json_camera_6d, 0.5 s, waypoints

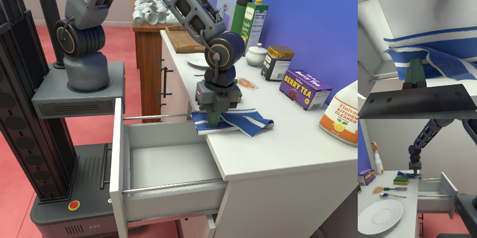R 91 1 580, -5 80 60, 98 -7 18, 0. Camera 1158, 7 -80 -60
{"arm": {"position": [0.091, 0.001, 0.580], "rotation": [-0.186, -0.602, 0.777, 0.981, -0.071, 0.179], "gripper": 0.000}}

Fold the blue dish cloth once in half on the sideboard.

{"arm": {"position": [0.085, -0.010, 0.577], "rotation": [-0.189, -0.604, 0.774, 0.982, -0.105, 0.157], "gripper": 0.016}}
